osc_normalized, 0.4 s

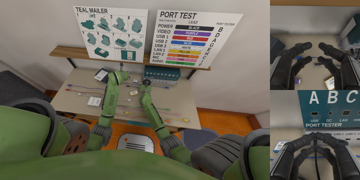R 617 -28 56, 94 1 -33, 1 -100 0, 0, tips 18 -4 146, 18 7 146, -18 9 146, -18 -7 146. L 584 157 172, 74 -1 -67, -2 -100 0, 13, tips 18 15 146, 18 -14 147, -18 -14 147, -18 14 147. Base. Camera 99 9 736, 52 7 -85, 13 -99 0

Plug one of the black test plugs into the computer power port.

[0.000, 0.000, 0.000, 0.000, 0.000, 0.000, 0.81, 0.000, -0.127, 0.032, 0.000, 0.127, 0.040, 0.000, 0.137, 0.042, 0.000, -0.146, 0.046, 0.000, 0.000, 0.000, 0.000, 0.000, 0.000, 0.80, 0.000, 0.000, 0.000, 0.000, 0.000, 0.000, 0.000, 0.000, 0.000, 0.000, 0.000, 0.000, 0.000, 0.000, 0.000]
